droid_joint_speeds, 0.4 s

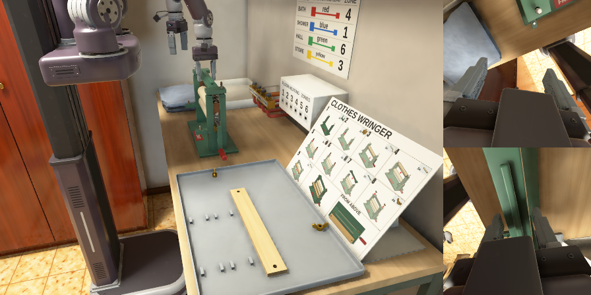R joints -42 41 29 75 -2 36 -47, 394 107 264, 0 -2 -100, 100 1 0, 49. L joints 24 8 27 124 0 20 -59, 309 302 350, 0 0 -100, -57 -83 0, 94. Torso joints 945. Base. Camera 196 -1105 592, 18 86 -47, 98 -22 -3

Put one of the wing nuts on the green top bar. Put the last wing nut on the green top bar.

[0.00, -0.06, -0.01, 0.03, 0.00, 0.04, 0.00, 0.47, 0.01, 0.00, 0.00, 0.00, 0.00, 0.00, -0.01, 0.06, 0.000, 0.000, 0.000, 0.000]
